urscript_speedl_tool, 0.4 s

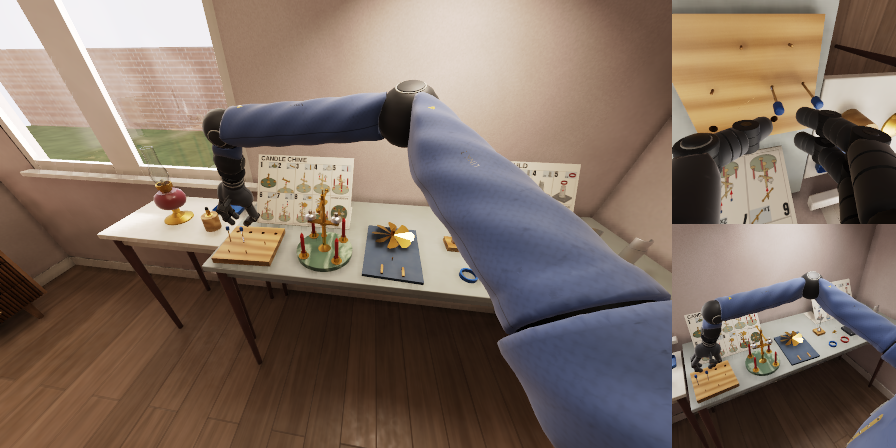R -350 452 679, -22 93 28, -95 -27 15, 24, tips 0 -24 176, 15 22 178, -15 23 178. Base. Head -7 34. Camera 1375, 0 57 82, 100 0 0

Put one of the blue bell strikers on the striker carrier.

speedl(in_tool([0.014, -0.014, 0.052, 0.00, 0.00, 0.00]), a=5)
rq_move(215)
set_thumb([0.000, 0.000, 0.000])
set_index([0.000, 0.000, 0.000])
set_middle([0.000, 0.000, 0.000])
set_base([0.000, 0.000, 0.000])
set_head([0.00, 0.00])
